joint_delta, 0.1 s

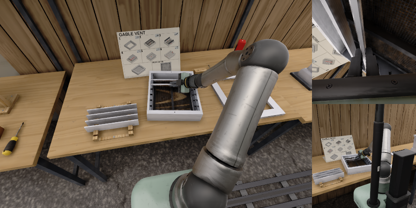R joints 42 46 25 106 78 31 -11, 641 -74 67, 60 52 -60, -76 14 -64, 6. Torso joints 510. Base. Camera 7 137 696, 62 -10 -78, -17 -99 0

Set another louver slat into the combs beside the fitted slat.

R500500500500500500500510 B500500500
